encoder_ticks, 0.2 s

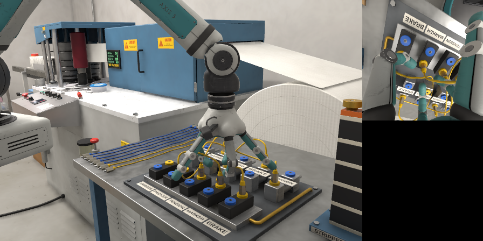R joints 62 34 99 0 47 -105, 319 -489 893, 0 0 -100, 73 68 0, 51, tips 0 -33 134, 113 -37 129, 20 27 135, -20 27 134, -109 -35 133. Torso joints 654. Base. Camera -288 -756 1189, 82 50 -26, 51 -86 -3
2755,2433,3175,2049,2583,852,51,0,-33,134,113,-37,129,20,27,135,-20,27,134,-109,-35,133,654,0,0,2048

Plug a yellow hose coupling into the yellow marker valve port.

2756,2435,3176,2049,2580,852,41,0,-28,133,113,-37,129,16,22,132,-16,21,132,-112,-36,130,654,0,0,2048
